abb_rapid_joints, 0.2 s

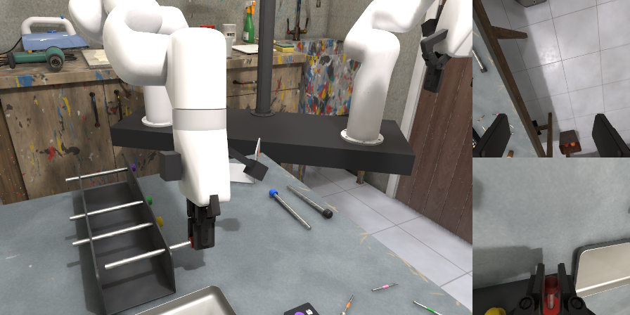R joints 7 61 40 61 -47 56 -79, 718 19 68, 26 6 -96, 76 61 25, 15. L joints 63 -37 -59 124 -31 78 -140, 449 406 247, 0 0 -100, -40 92 0, 89. Camera 1121 154 389, -88 -18 -43, -21 98 1
T_ROB_R: MoveAbsJ [7.5,61.1,40.0,61.5,-47.0,55.9,-78.6], vmax, fine, tool0;
T_ROB_R: g_MoveTo 14.5;
T_ROB_L: MoveAbsJ [62.7,-36.6,-59.3,124.4,-31.4,78.3,-140.1], vmax, fine, tool0;
T_ROB_L: g_MoveTo 89.0;

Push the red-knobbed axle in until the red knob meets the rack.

T_ROB_R: MoveAbsJ [7.0,61.3,40.0,61.0,-46.8,55.9,-79.6], vmax, fine, tool0;
T_ROB_R: g_MoveTo 0.0;
